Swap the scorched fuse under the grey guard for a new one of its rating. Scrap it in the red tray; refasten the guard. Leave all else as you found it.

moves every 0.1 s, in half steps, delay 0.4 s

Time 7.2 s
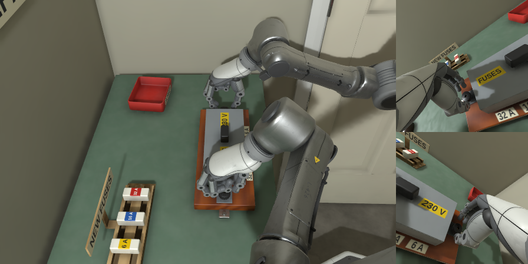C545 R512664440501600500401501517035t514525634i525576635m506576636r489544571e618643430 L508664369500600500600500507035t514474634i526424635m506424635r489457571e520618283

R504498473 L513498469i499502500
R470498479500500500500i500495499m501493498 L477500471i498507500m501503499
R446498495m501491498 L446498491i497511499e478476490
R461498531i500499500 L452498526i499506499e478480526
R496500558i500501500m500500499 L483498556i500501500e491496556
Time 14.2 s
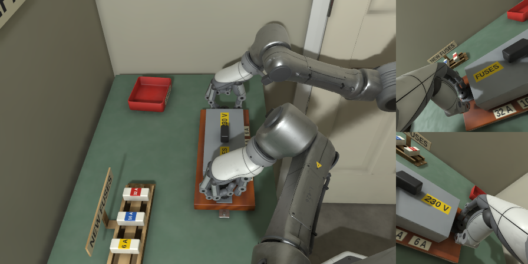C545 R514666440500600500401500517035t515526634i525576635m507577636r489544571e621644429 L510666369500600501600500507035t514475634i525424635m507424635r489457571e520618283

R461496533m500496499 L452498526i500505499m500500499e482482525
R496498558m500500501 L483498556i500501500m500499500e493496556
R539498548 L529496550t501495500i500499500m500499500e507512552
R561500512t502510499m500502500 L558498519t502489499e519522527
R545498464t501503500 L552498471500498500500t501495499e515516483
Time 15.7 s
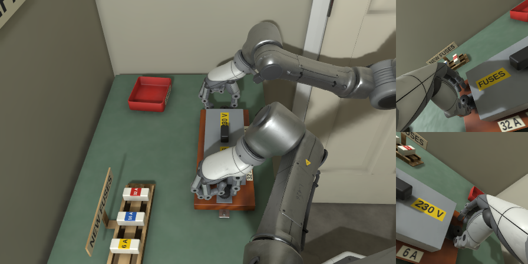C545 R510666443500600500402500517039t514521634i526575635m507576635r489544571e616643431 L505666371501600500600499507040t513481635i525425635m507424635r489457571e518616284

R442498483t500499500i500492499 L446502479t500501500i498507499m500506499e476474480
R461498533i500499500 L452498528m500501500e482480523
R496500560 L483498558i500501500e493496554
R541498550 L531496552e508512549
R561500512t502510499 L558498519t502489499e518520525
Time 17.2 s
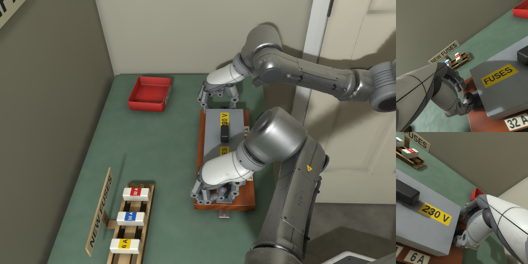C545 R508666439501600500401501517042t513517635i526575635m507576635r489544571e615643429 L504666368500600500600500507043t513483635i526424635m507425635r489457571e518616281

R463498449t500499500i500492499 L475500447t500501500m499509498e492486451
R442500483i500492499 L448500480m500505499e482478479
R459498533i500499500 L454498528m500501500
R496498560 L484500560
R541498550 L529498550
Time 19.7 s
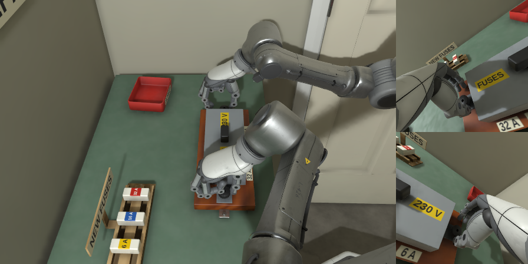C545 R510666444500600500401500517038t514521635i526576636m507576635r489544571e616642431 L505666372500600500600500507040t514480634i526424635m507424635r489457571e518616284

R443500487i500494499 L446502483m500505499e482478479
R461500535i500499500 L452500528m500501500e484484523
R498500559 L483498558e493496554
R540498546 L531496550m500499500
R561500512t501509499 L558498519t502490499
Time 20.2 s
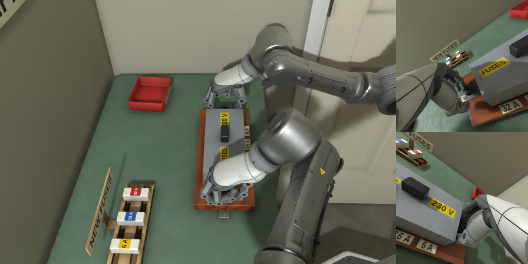C545 R511666436500600500401500517035t514526634i526576635m507577635r489544571e620644427 L508666364500600500600500507035t514474634i526423636m507424635r489457571e519617280

R545498478t500503500 L548498486t501496500
R510494462t500501500 L517496469t500499500
R482498468t500499500 L489500471t500501500m499508498
R472500491i500491498 L475500486m500510498
R480500501i500494499 L481500497e487486494
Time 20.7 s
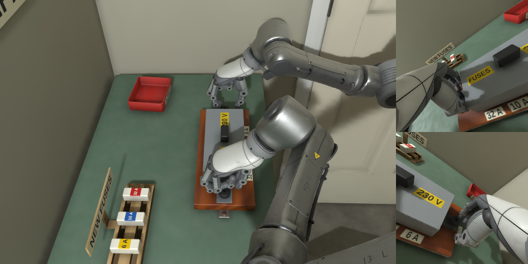C545 R516666444500600500401500517036t514526634i526579636m507576635r489544571e622643431 L511666373500600500600500507037t514474634i526424635m507419636r489457571e520618287

R492498503i500499500 Lm500501500e490490500
Ri500501500 L500498500m500498501
Ri500502500
hold
hold
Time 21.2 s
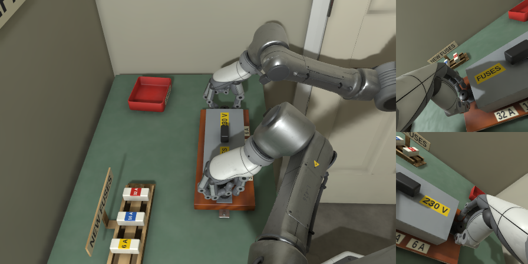C545 R512666440500600500401500517034t514525634i526574635m507576635r489544571e619643429 L508666369500600500600500507034t514475634i526424635m507426635r489457571e519617283

R498500498t500503500i500498500m500497500 L500500498t500497500i500503500m500504500
Rt501504500i500496500m500495500 L498500498t501496500i500505500m500506500
Li500505500
Rt501503500i500496500m500495500 Lt501496500i500505500m500506500
Rt500499500i500496500m500495500 Lt500501500i500505500m500506500
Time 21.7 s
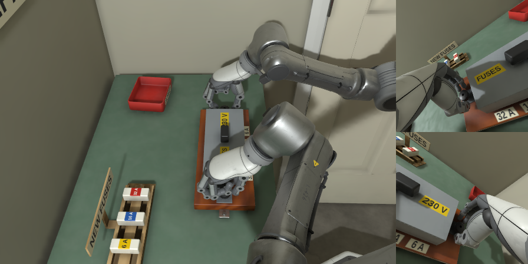C545 R512666440500600500401500517034t514525634i526576635m507576635r489544571e619644429 L508666369500600500600500507035t514475634i526424635m507424636r489457571e518617283

Rt500498500m500495500 Li500505500m500506500
R500498500i500496500m500495500 Li500505500m500501500
R500496500i500496500m500495500 L502496498i500505500
R502486498i500496500m500495500 L502486498i500506500
R502476500i500496500m501500500 L502476498t500495499i499502499m500504499
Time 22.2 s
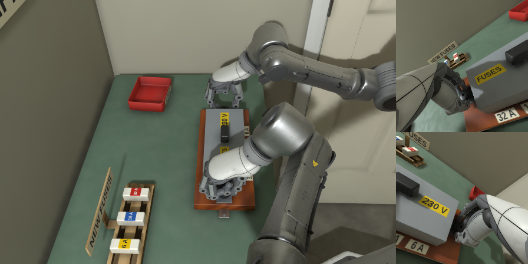C545 R512666440500600500401500517025t515528634i526570635m507568635r489544571e619643429 L508666369500600500600500507024t515472634i526432635m507433636r489457571e518617283

R497474505500502500500i500496500 L503474491t501490498i499503498m500506498r500500497
R488476514500504500500i500496500 L503478481500496500500t501489498
R476486528500510500500t501507499i499499499m499496499 L500488462500490500500t501489498i499503499r500500497
R467498542500518500500t501513498i499497499m499493498r500500497 L499498443500484500500t501489498i499505499m499506498r500500497
R461508547500522500500t501509499i499499499m499495499 L499510435500478500500t500489498r500500497e513508455
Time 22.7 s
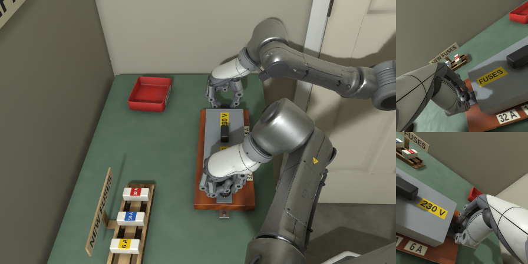C545 R511663441500600500401500517023t514525634i526564635m507564636r489544571e618643430 L508663368500600500600500507022t515474634i526436636m507435636r489457571e518616283

R461514547500522500500t501509498i499496498m500495498r500500497 L497518436498478500500t501488497i499506498m499507497r500500497
R472530535502514500500t500509498i499495498m500494497r500500497 L500532453498486500500t501487497m500507497r500499497
R484544523t501511497i499494498r500500497 L501544471t500488497r500499497
R494542511t501513497i499494498m500493497r500500497 L502540487t500490498i499504499m500506498r500499497
R501530504500500502500t501515496i499493498r500501497 L501530496t500490498r500499497
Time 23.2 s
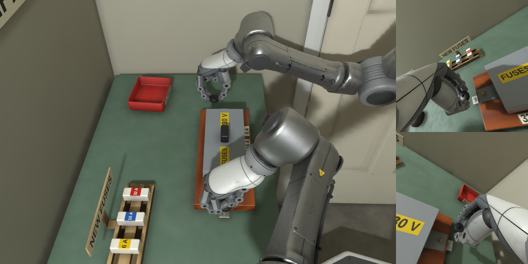C545 R503662450500600499405500530020t515528634i526565635m507564636r489544568e610641432 L507662356500600501598500520020t515472634i525436636m506435636r489456566e520617275

R502520500t500513497i499494498r500501497 L502518500t500490498
R502514498t500510498i499495499m499495498r500501497 L502512498t500490497r500499499e498498500
Rt500510498m499494498r500501497 L502506500t500490497r500499499
Rt500510498 L502502500t500490497
Rt500512497m500494497r500501499 Lt499490498
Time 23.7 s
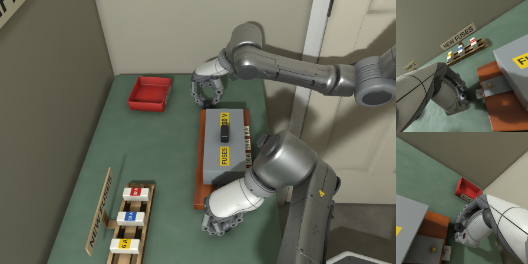C545 R500672455500600500406501534020t515528634i526564635m507563635r489544564e607640431 L507672351500600500597500524020t515472634i525436636m507435636r489455561e524620269

Rt500514497i498494498m500493497r500501499 Lt499490498m500506497
Rt500511497i499495498m500494497 Lt499492499i500504499m500505498
R502502500t500504499i500498499m500498499 Lt500497499i500501499m500501499
Rt500499500i501500500m499500500r500499501 L500502500t500500499i500499500m500499501
Ri500501500m500501500 Lm500499500
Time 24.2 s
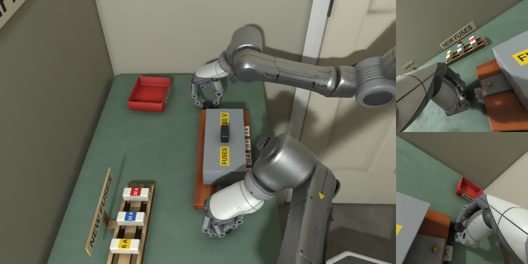C545 R499673454500600500406500534020t515528634i526564635m507563635r489546561e607641431 L507673351500600500597500524020t515472634i525436636m507435636r489454560e524620269

R504502499t500499500i500501500m500501500 Lt500501500i500499500m500499500
Rt500499500i500502500m500502500 Li500498500m500499500
Rt500497500i500504500m500504500 Lt500503500i500496500m500497500
Rt499494500i500509500m500509500r500499503 Lt499506500i500491500m500491500r500501503
Rt499495500i499510500m500511500r500499506 Li500490500m500489500r500502506
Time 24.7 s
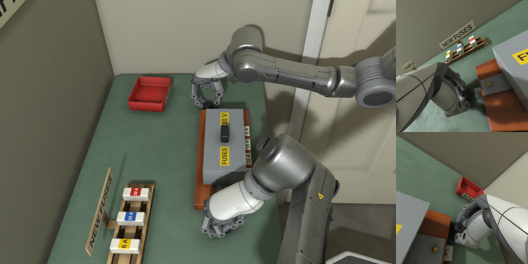C545 R499673454500600500406500534022t515526634i526565635m507564635r489545561e607641431 L507673351500600500597500524023t515473633i525435636m507434636r489454560e524620269

Rt500498500r500498507 Lt499503501m500492500r500503507
R500496500t500501500r500499506 L502496498t500500501r500502507
R500482500t500503500r500500504 L502482498t500498501r500501505
R502464498t501503500r500500503 L502466498t500497500
R502440498500496500500t500503500 L498456498t501497500r500500502
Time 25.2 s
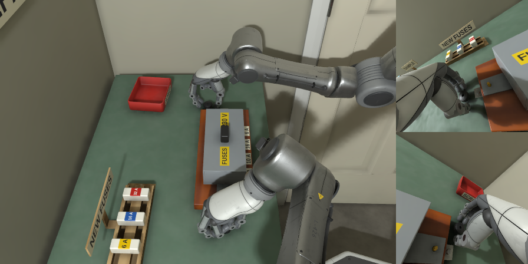C545 R500673454500600500406500534038t514521634i526575635m507574635r489544565e608641430 L507674351500600500597500524038t514479633i525425635m507424636r489455564e524620269

R502422498500494500500 L493454495e484482499
R504408485500488500500 L488454492e481478495
R508408466500484500500 L488456490e485480494
R518430436500482500500 L488460492e487484494
R523460409500480500500 L490468491e487486496
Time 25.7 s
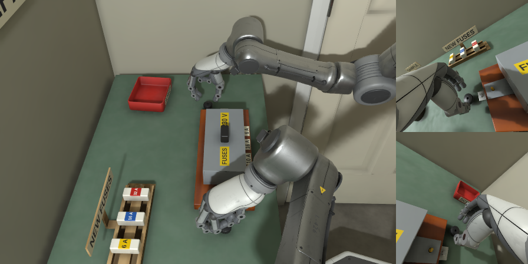C545 R500664454500600500406500533036t514524634i525576635m507577635r489543571e606640432 L507666350500600500597500524038t514477634i525423635m507423636r489457571e523619269

R527484394500480498500 L495480495
R526498390500482498500
R526504390498484498500
R525506394498486500500e511512472
R519508411498490500500e511504494
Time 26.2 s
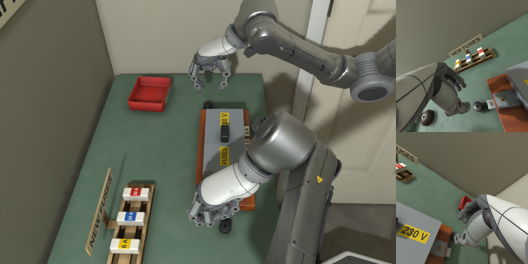C545 R503647439499600501402499518036t514525634i525576635m507577635r489543571e605639433 L503657348500600500597500524037t514476634i525423635m507423636r489457571e519614267

R515512431498494498500e507502493
R509518448e504504487
R505520461500498500500e505504495
R501522469e504502501
R500520476e502498510
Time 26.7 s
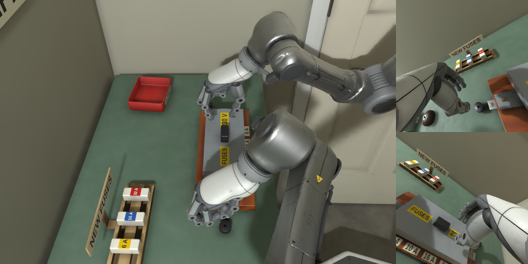C545 R509649413499600501400499506036t514525634i525576635m507577635r489543571e608642426 L503656348500600500597500524037t514476634i525423635m507423636r489457571e519614267

R502512486e500496510
hold
hold
hold
hold
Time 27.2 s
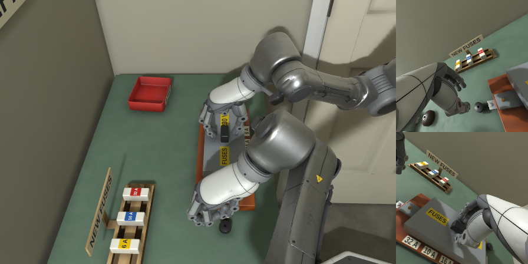C545 R510654404500600501400500505036t514525634i525576635m507577635r489543571e610643425 L503656348500600500597500524037t514476634i525423635m507423636r489457571e519614267

R502500502t500501500i500499500m500498500 L494498501500506500500
Rt501504500i500496500m500495500 L484496503500514500500
R502500502m500495500 L474496504500522500500
Rt501504500i500496500m500495500 L468496503502530500500
Rt501503500i500496500m500495500 L466496504502534500500
Rt500503500i500496500m500495500 L466494504500536500500e478454467
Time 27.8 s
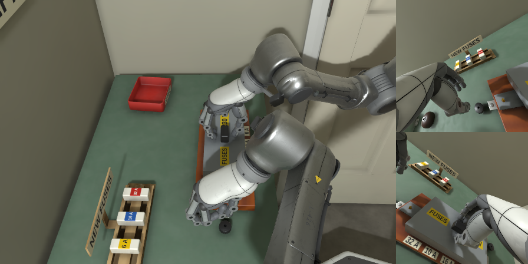C545 R510655404500600500400500505035t514525634i525576635m507576635r489543571e610643426 L502656348500600500598500521037t514476634i525423635m507423636r489457571e518613267

Rt501503500i500496500m500495500 L468494505500538502500e480454467
Rt501503500i500496500m500495500 L470494505502538502500e484456466
Rt501503500i500496500m500495500 L472494505502538500500
Rt500501500i500495500m500500499 L472494503502538500500
Rt500499500i500495500m500500499 L472494503502538500500
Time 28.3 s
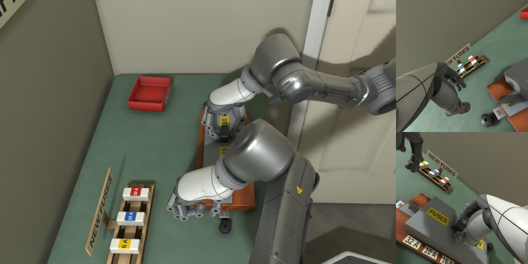C545 R510655404500600500400500505022t515530634i525569635m507568635r489543571e610643426 L493656350500600499600500492037t514476634i525423635m507423636r489457571e514604260

R504496499t500502500i500499500m500498499 L474496504502538500500
R504488501t501513497i499496498m500492498r500500499 L474496504502538500500
R502478502t502523493i498491496m499488496r500500497 L474496504500536500500
R502464500t503529489i498487495m499485493 L474496504500536500500e486458490
R500454500t503528489r500500497 L474496504502538500500
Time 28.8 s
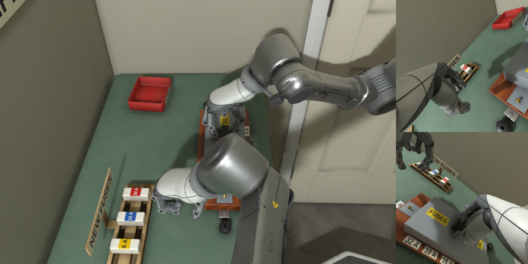C545 R510655404500600500400500505018t515531634i526565636m507566635r489543571e610643426 L485655351500600500591500458037t514476634i525423635m507423636r489457571e510594252

R496442501t503528489i498487495m499485493r500500497 L474494504502538500500
R485436505t503527490r500500497 L476494504502538500500
R456452514t503527490r500500497 L474494504502538500500
R426476521t503527490r500501497 L474496504500536500500
R409494526t503527490r500501497 L472496505500536500500
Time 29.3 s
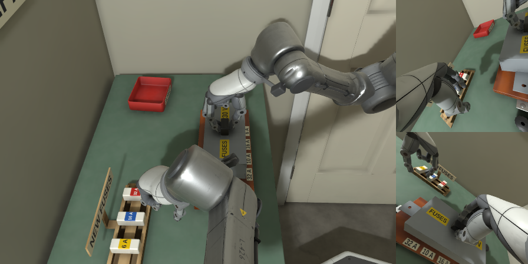C545 R510647405500600500400500505014t516534634i526564635m507564636r489543568e607642426 L478655352500600500571500430037t514476634i525423635m507423636r489457571e508583248

R403500527t503527490r500501497 L472496505500536500500
R407508526t502527490r500501498 L472494505500538500500
R419518524t502527489r500501498 L475494506500538500500e467420556
R448534517t502527489r500501499 L477494506500532500500e469412566
R475546510t502527489r500502499e498494513 L474494502500528500500e472420574
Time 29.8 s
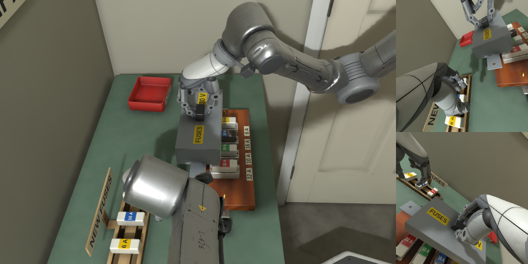C545 R493639409501600500400501505014t516534634i525564635m506564636r489544563e591635428 L470654353500600500543500410037t514476634i525423635m507423636r489457571e503572250

R491554506t502527490e508502513 L472492501498526502500
R499556504t502527490e513504514 L473492507498526502500
R502554500t502527490e514506508 L479494508498528500500
R502540500t502527490e511504502 L485496505500522498500
R502522500t502527490 L488496502500514498500
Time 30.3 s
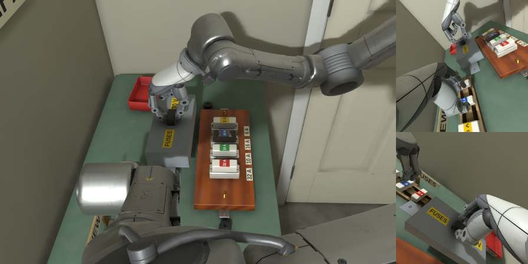C545 R477648413501600500400501505014t516534634i525564635m506564636r489546560e581629429 L462654353500600500514500401037t514476634i525423635m507423636r489457571e496553263

R504514499t502527489
R504510501t502527490m500485492 L502498502500502500500
R504504501t502527490
Rt502527490 L504498499
Rt502527490m498485493
